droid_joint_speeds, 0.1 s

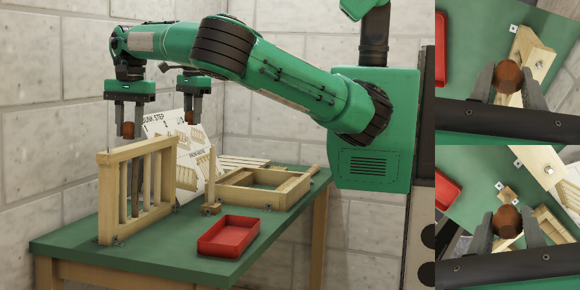R joints 105 22 -86 99 -76 97 -151, 536 -29 280, 0 -1 -100, 76 -65 1, 34. L joints 120 49 -110 97 109 -90 135, 597 288 278, 1 0 -100, 100 -1 1, 33. Torso joints 586. Camera 69 1591 475, 23 -96 -16, -97 -24 3

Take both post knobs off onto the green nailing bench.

[0.02, 0.00, 0.07, 0.63, 0.11, -0.12, 0.42, 0.78, -0.03, 0.35, -0.04, 0.62, -0.15, 0.12, 0.28, 0.78, 0.001]
